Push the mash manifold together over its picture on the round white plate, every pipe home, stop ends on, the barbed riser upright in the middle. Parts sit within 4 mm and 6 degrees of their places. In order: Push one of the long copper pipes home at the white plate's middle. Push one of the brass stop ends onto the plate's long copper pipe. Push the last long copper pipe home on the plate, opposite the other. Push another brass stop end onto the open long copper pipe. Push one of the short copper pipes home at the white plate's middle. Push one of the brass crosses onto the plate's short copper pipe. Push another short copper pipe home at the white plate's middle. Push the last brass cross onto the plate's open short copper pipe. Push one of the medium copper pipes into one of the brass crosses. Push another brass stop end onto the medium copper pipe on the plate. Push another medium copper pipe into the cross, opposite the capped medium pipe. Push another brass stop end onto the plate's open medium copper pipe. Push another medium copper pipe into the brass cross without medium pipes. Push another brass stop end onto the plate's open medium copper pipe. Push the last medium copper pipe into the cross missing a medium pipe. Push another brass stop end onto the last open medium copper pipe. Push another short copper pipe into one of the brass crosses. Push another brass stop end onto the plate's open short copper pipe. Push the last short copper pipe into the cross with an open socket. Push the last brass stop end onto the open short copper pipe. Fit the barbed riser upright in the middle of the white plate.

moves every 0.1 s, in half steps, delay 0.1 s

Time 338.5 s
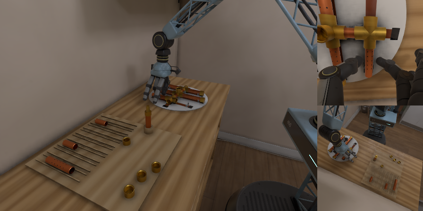C528 R505598475498600498448497415032t500470676i530612667m500526678r470611667e586463424

R502408499i500509492r500510492
R502406496i500506495
R500414477496504495500
R497426451492508491500i500505496r500505496
R493452415489512486500r500505496
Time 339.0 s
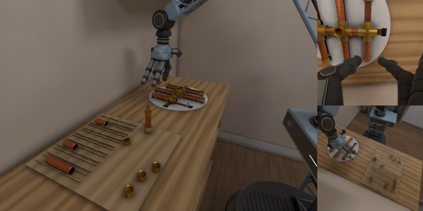C528 R505575472499600497446497416038t500468676i530621660m500529678r470620661e593456418

R492474391486516483500i500503497
R493490377484518480500
R492496375482518481500
R494500374481518482500e476504470
R494500374481520482500
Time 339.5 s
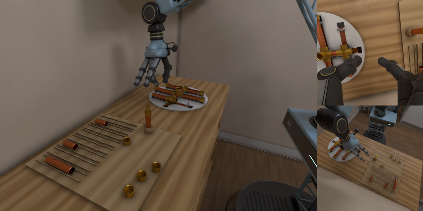C528 R504569443512598484434496425038t500468676i530624657m500529678r470623658e591454410

R493500374479520481500
R495498376479518484500
R495500376477518485500
R493500374476518486500
R493500377476520486500
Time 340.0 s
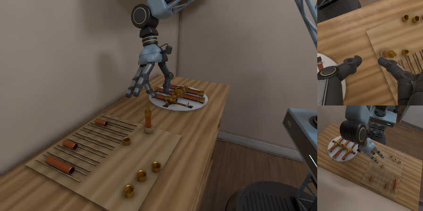C528 R502569407522590462421494440038t500468676i530624657m500529678r470623658e586455403

R495500376477520488500
R496498374477518488500
R495500376476518489500
R495502376474518490500
R496506377475520492500
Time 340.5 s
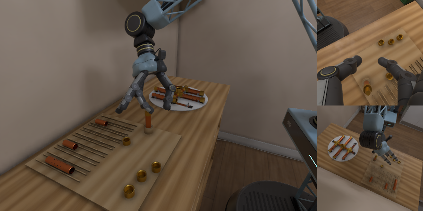C528 R501568378523580444412493453038t500468676i530624657m500529678r470623658e584455400

R495522383477518493500
R497540394478516495500
R495564424483512495500e464524500
R498576456490508498500e460530504
R498582481494504499500e459534510
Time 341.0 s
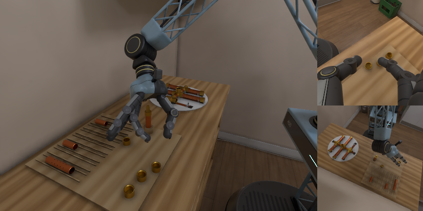C528 R500577352520568429406492466038t500468676i530624657m500529678r470623658e579458398

R501576494
R500558500
R500538500
R501516502
hold
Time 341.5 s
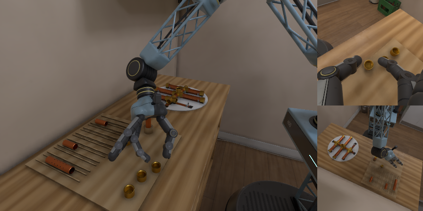C528 R500592351519566428406491467038t500468676i530624657m500529678r470623658e570466401

R500500500
hold
R500502500
R498508504
R497518505
R498530504
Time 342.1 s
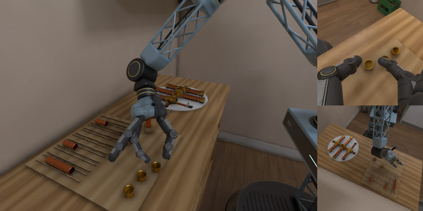C528 R500594351519567428406491467038t500468676i530624657m500529678r470623658e569467401

R500536503
R500532500
R500524500t500502500m500497500
R500512500t500505500m500494500
R500504500t500505500
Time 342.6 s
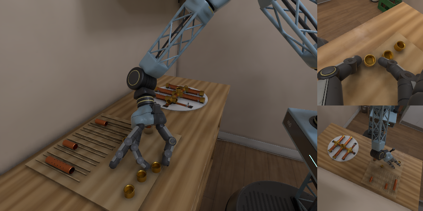C528 R500601351519566428406491467037t500468676i530624657m500529678r470623658e566470403

Rt500505500m500494500
R500500500t500505500m500494500
Rt500505500m500494500
Rt500503499m500495498r500501499
Rt500507497i500495504m500487495r500499501
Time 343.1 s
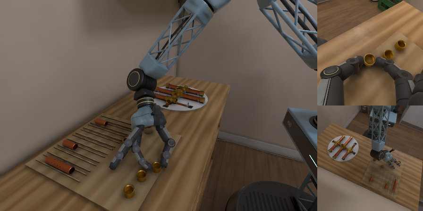C528 R500601351519567428406491467024t500474676i530624657m500522679r470623658e566471403

Rt500513495i500493506m500480491r500495504
Rt500514495i500493506m500478491r500491507
R500498500t500515495i500492506m500478491r500491507
R500488500i500492506r500492506
R500474500i500492506r500492505
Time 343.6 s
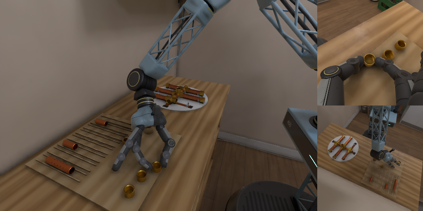C528 R500601351519567428406491467022t500475676i530617663m500520678r470615665e566471403

R502450499i500492505r500492505
R502426499i500492505r500492505
R500410500i500492505r500492505
R501404502i500492505
R501404502500500500500
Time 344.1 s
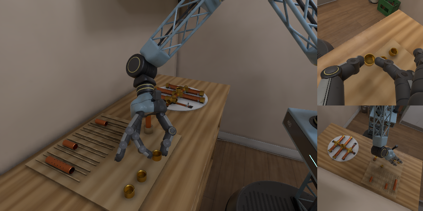C528 R500587351519567428406491467022t500475676i530605671m500520678r470604672e573463400

R501404504501502502500
R496412521510504502500e550460475
R492426545519506505500e551460471
R486450575532510510500e554462472
R482474602543516514500
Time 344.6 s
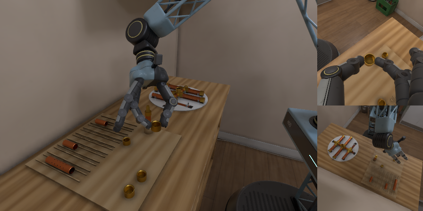C528 R499564356515572433405491469022t500475676i530599675m500520678r470600675e586452395

R479490614550518514500
R479498617553518514500
R477502618554518513500
R477504618554518513500
R476504617556520512500
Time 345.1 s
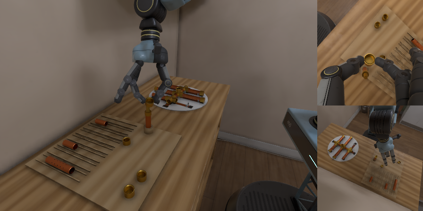C528 R493561385497594467402490480022t500475676i530599675m500520678r470600675e598445388

R476504617557520510500
R476504617558518508500
R475506618558518508500
R475512618556520506500
R475518615555520504500
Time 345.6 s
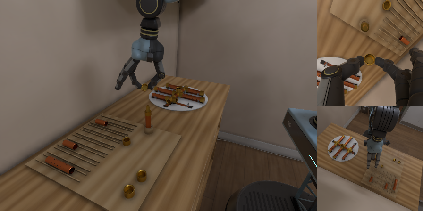C528 R486562420488597520401489494022t500475676i530599675m500520678r470600675e595446380

R476538607554518503500
R479558592548514502500
R485574561534510501500
R492582532518504501500
R497586513
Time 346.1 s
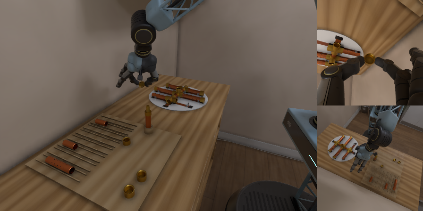C528 R482572443491584553401488502021t500476675i530599675m500520678r470600675e581453373

R500588503504500499500
R500584500
R502578499
R502558499
R502538499
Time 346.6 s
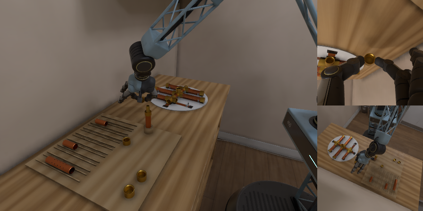C528 R481593444492582557401488503021t500476675i530599675m500520678r470600675e569463370

R502516499
R500504500
hold
hold
R500502500
R500508500498500501500
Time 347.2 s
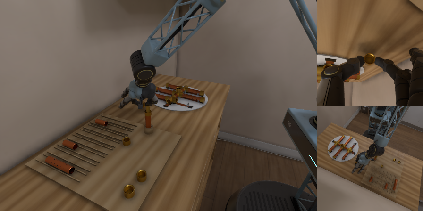C528 R481598444492582556401488503021t500476675i530599675m500520678r470600675e567465369

R498514501
R498518501
R500516500
R500512500
hold
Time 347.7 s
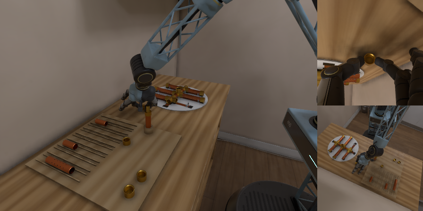C528 R481602444491582556401488503021t500476675i530599675m500520678r470600675e565467369

hold
R500502500
hold
Rt500511496m500484494
R500502500500498500500t500504499m500494498
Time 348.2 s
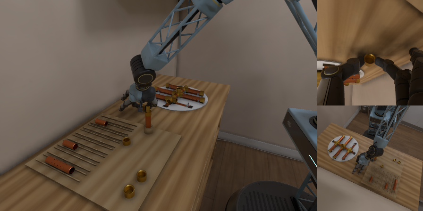C528 R481602444491582556401488503021t500476675i530599675m500520678r470600675e565467369

Rt500499500m500501500
hold
Rt500499500
Rt500499500m500500499
Rt500496500m500502500
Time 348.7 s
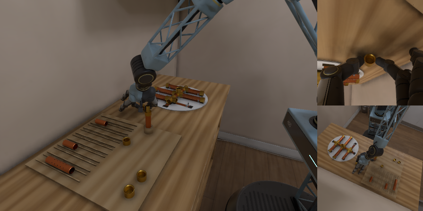C528 R481602444491582556401488502025t500474676i530599675m500522678r470600675e565467369

Rt500492500i500508495m500508500r500508495
R501500502t500490500i500515491m500509500r500514491
R501498502496502501500t500490500i500516490m500506500r500518487
R501496504490502500500t500492501i500514490m500502500r500514490
R501496507478500498500t500494501i500511491r500512491e511488552
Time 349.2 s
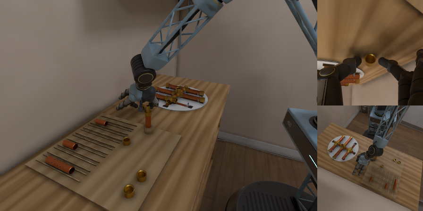C528 R481602444491583555401487503041t500466675i530614666m500530678r470614665e565467369

R499498511465500495500t500499500r500508494e515488576
R500498513455502495500t500503500i500506495e513494592
R500500516449504495500t500505500e511502596
R500498513452502498500i500502498e508508586
R498500510463502499500e507508572
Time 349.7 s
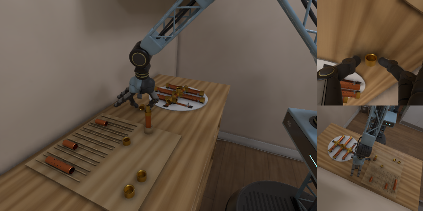C528 R481602447496598521400494508040t500466676i530624657m500530678r470624658e568466391

R498498504477502500500r500501499e506506549
Ri500503497
hold
hold
hold
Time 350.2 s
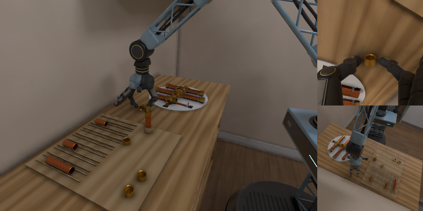C528 R481602447496599511401495509039t500468676i530622660m500530678r470623658e569466397

hold
R503502500499500498500
R503506500t500502500i500503497m500499500
Rt500505500m500495500
hold
Rt500505500i500503497m500496500
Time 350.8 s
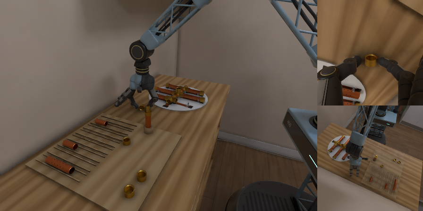C528 R481603447497599510401496509037t500469676i530622660m500529678r470623658e568467398

Rt500505500m500496500
Rt500505500m500496500
Rt500505500m500496500
Rt500500501m500499500
Rt500503499i500503497m500494498r500500499
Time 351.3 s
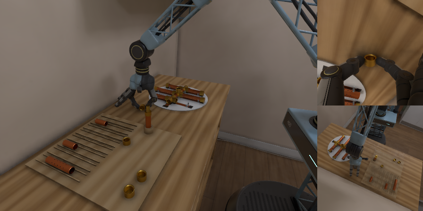C528 R481603447497599510401496509025t500475676i530621660m500524678r470623658e568467398

Rt500506497i500499501m500489496r500497503
Rt500509497i500495504m500485495r500493506
R500498503500498500500t500509497i500493506r500492506
R500490510500492500500t500509497i500492506r500491507
R506476533500474500500i500493505r500493505
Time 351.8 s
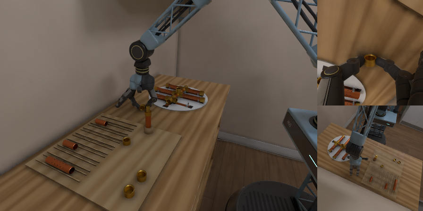C528 R481603447497599510400496509023t500476676i530616664m500522677r470617664e568467398

R515464557500454500500i500495503r500493505
R519462577500438500500r500496503
R518464586500428500500i500501499r500496502
R519470590500426500500r500499500
R523478592500426500500
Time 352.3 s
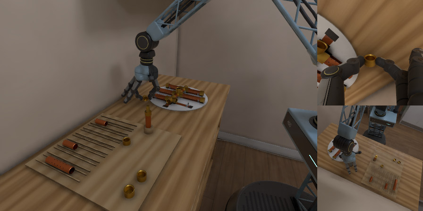C528 R485594464493599508408496460023t500476675i530603673m500522677r470606671e578465414

R520488589500426503500
R518508580498434501500
R515524570500444500500
R508532542500464500500
R504524517501484502500
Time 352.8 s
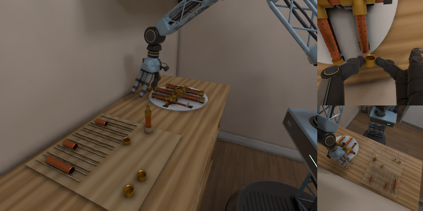C528 R489595483490599502442496419023t500476675i530603673m500522677r470602674e584469431

R501512502
R500504500
hold
R500500500
hold
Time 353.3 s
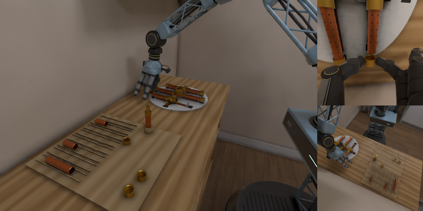C528 R490598485489599502448496415023t500476675i530603673m500522677r470602674e584471434

R499504496
R501508494
R501514494
R503514497
R503510497
R506504498
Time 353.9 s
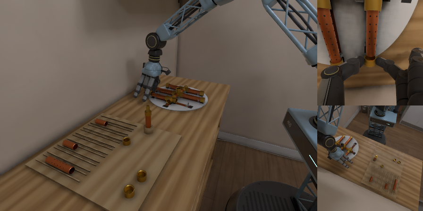C528 R490601484489599502448496415023t500476675i530603673m500522677r470602674e583471434

R511500494
R515500490
R517498489
R515498490
R512498493499498498500
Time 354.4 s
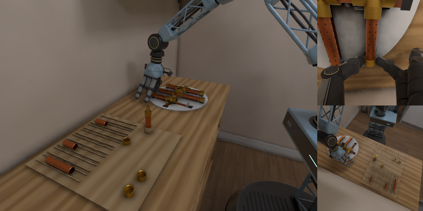C528 R493601483489599502448496415023t500476675i530603673m500522677r470602674e586469432

R508500494
hold
R504500499
hold
hold
Rt500507498i500504498m500490497r500505497
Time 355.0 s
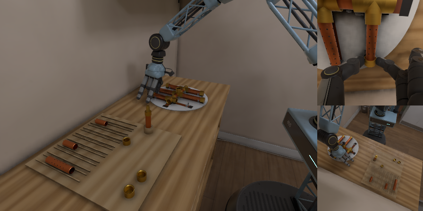C528 R494601482489599501449496414023t500476675i530603673m500522677r470602674e586469432

R503500497500500500500t500502499i500501499m500497499r500502499
Rt500499500i500501500m500501500r500501500
Ri500499501
Rt500499500i500496503
Rt500499500m500501500r500499501
